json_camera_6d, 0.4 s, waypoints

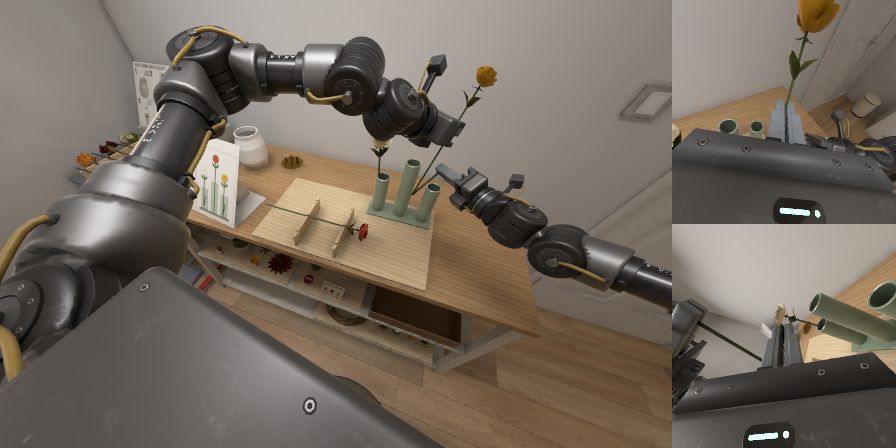R 272 -138 575, -42 -67 61, 52 38 77, 5. L 260 -209 491, 81 -11 58, 49 66 -56, 2. Camera 649, 0 -66 -75
{"right": {"position": [0.272, -0.138, 0.575], "rotation": [0.748, -0.637, -0.188, 0.516, 0.379, 0.768], "gripper": 0.005}, "left": {"position": [0.260, -0.209, 0.491], "rotation": [0.319, -0.739, -0.593, 0.491, 0.664, -0.564], "gripper": 0.002}}

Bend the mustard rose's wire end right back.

{"right": {"position": [0.253, -0.147, 0.552], "rotation": [0.555, -0.721, -0.416, 0.717, 0.160, 0.679], "gripper": 0.000}, "left": {"position": [0.260, -0.207, 0.492], "rotation": [0.320, -0.739, -0.593, 0.491, 0.665, -0.563], "gripper": 0.000}}
